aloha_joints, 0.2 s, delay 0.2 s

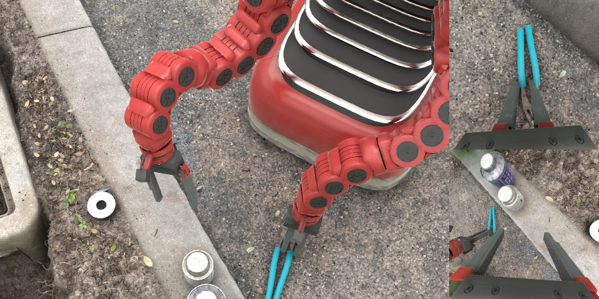R joints 22 7 -4 26 20 -39 162, 579 -189 233, 23 35 -91, 19 -93 -31, 80. L joints -64 -3 24 18 -146 19 75, 489 65 29, 35 -2 -94, 25 -96 11, 19. Torso joints 140. Camera 1029 228 1742, -36 -23 -90, -51 86 -2
[-1.123, -0.059, 0.425, 0.321, -2.547, 0.329, 1.311, 0.24, 0.383, 0.120, -0.065, 0.456, 0.343, -0.684, 2.824, 1.00, 0.140]

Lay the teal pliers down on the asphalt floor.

[-0.848, -0.103, 0.557, 0.435, -2.451, 0.350, 1.409, 0.74, 0.384, 0.120, -0.066, 0.457, 0.343, -0.685, 2.825, 1.00, 0.139]
